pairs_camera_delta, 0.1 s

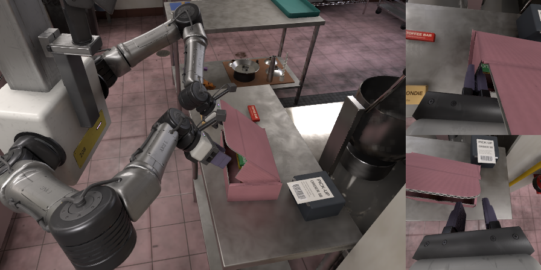R 50 61 787, 74 46 49, 28 45 -85, 36. L 97 -43 993, 74 46 49, 3 70 -71, 2. Base. Camera 778, 0 -73 -69

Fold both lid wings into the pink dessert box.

R: position x=-19 y=-28 z=-13 rotation rx=-13.0 ry=-8.0 rz=-8.3 | L: position x=+0 y=+0 z=+0 rotation rx=+0.3 ry=+0.0 rz=+0.3 grip=-2 | base forward=+0 left=+0 turn_left=+0.0
